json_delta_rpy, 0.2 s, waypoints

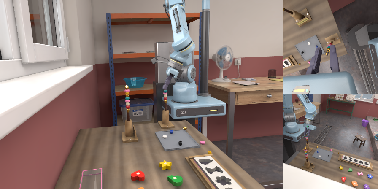R 382 -205 187, -9 -41 -91, -98 21 0, 24. Camera 1278 -432 330, -97 13 -19, 14 99 -4

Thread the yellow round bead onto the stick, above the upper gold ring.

{"arm": {"position": {"x": -0.3, "y": 10.3, "z": 6.0}, "rotation": {"roll": 0.0, "pitch": -0.1, "yaw": 0.0}}}
